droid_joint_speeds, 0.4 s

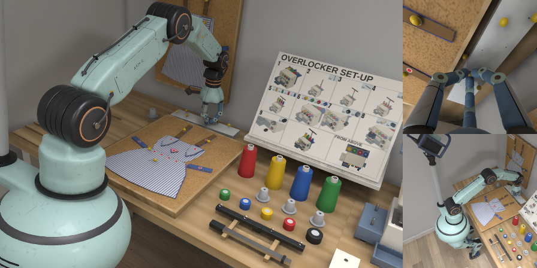R joints 1 51 66 0 55 0, 613 -16 21, -1 0 -100, 100 -3 -1, 5, tips 0 -11 146, 9 6 146, -9 5 146. Torso joints 262. Base. Camera -525 -574 668, 78 40 -49, 50 -86 9

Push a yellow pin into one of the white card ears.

[0.00, -0.06, 0.00, 0.00, 0.07, 0.00, 1.00, 0.000, 0.000, 0.000, 0.000, 0.000, 0.000, 0.000, 0.000, 0.000, 0.000, 0.000, 0.000, 0.000]
